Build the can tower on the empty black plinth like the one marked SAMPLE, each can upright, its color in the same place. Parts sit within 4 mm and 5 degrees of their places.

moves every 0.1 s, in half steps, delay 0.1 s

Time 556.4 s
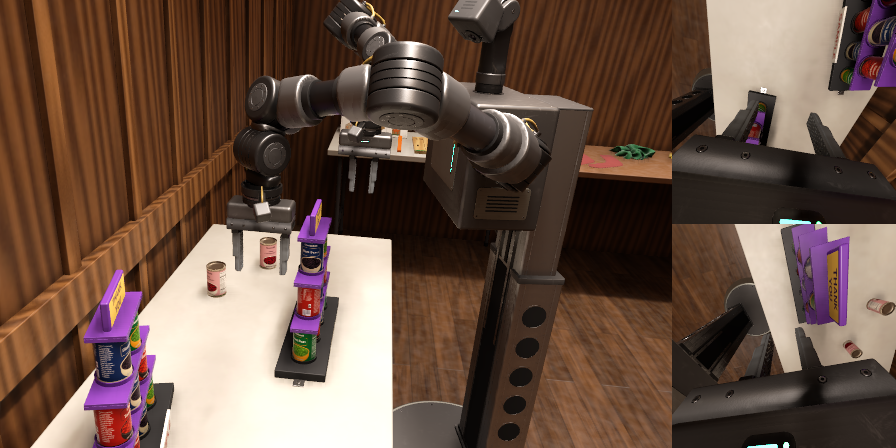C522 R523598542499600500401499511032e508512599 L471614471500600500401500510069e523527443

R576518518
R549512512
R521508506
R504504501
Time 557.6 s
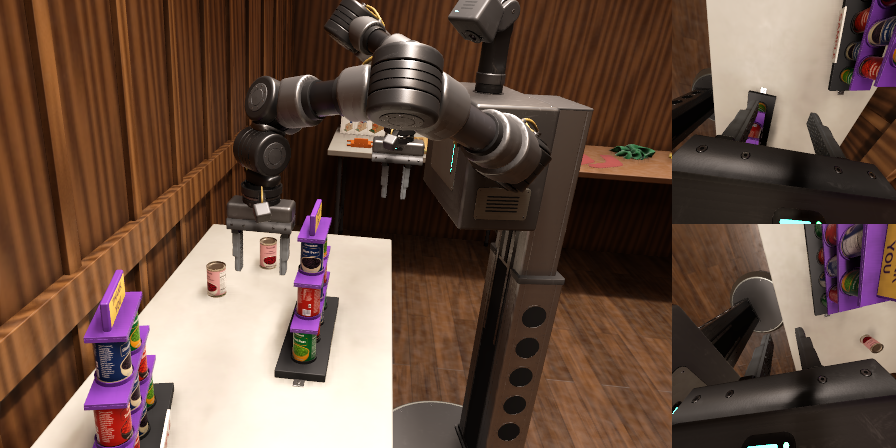C522 R537601545500600500401500511032e509513597 L471614471500600500401500510069e523527443

hold
hold
hold
hold
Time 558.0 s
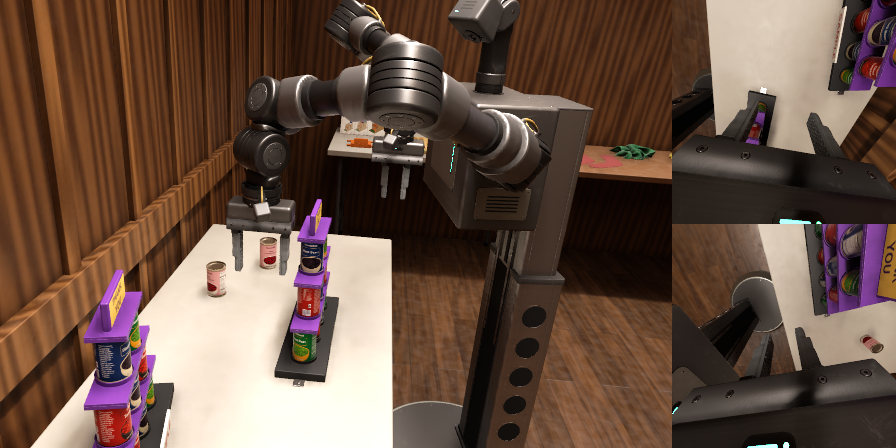C522 R537601545500600500401500511032e509513597 L471614471500600500401500510069e523527443

done
